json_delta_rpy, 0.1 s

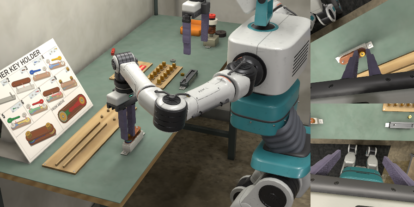R 304 27 266, 0 0 -100, 0 -100 0, 128. L 378 381 61, 0 0 -100, 18 98 0, 23. Base. Camera -460 1591 963, 45 -75 -47, -86 -50 -3

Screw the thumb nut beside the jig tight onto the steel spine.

{"left": {"rotation": {"roll": 0.0, "pitch": 0.0, "yaw": 11.8}}}
